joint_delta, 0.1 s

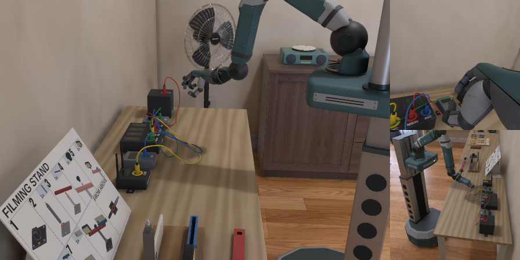R joints 1 49 121 -57 33, 644 16 201, 55 32 -77, 80 -46 38, 11, tips 17 28 106, 17 66 107, 6 43 74. Torso joints 737. Base. Camera -105 1453 698, 41 -83 -38, -90 -44 1

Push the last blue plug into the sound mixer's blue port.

done
